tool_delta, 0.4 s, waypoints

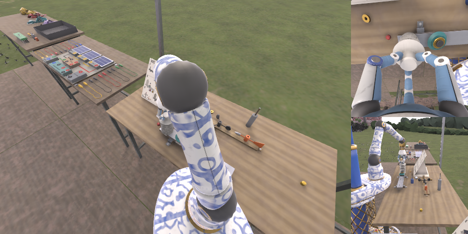R -48 576 487, 0 100 0, 31 0 -95, 30, tips 0 -24 146, 18 12 145, -22 9 146. Base. Head -14 50. Camera 756, 0 77 64, 100 0 0

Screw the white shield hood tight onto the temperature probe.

R503500500501501523485t500522489i480486488m527486484 B500500500 E501500
